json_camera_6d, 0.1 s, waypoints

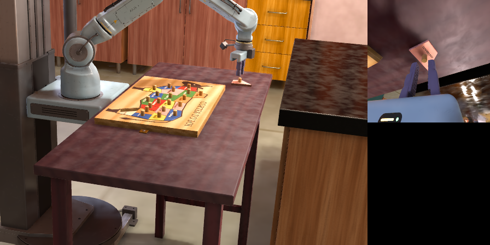R 222 -199 2084, -6 93 35, 47 -29 84, 20. Base. Camera 575, 5 -94 -35
{"arm": {"position": [0.222, -0.199, 2.084], "rotation": [-0.883, -0.212, 0.419, 0.467, -0.289, 0.836], "gripper": 0.020}, "base": [0.000, 0.000, 0.000]}

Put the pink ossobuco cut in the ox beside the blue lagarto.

{"arm": {"position": [0.222, -0.196, 2.085], "rotation": [-0.883, -0.212, 0.419, 0.467, -0.289, 0.836], "gripper": 0.020}, "base": [0.000, 0.000, 0.000]}
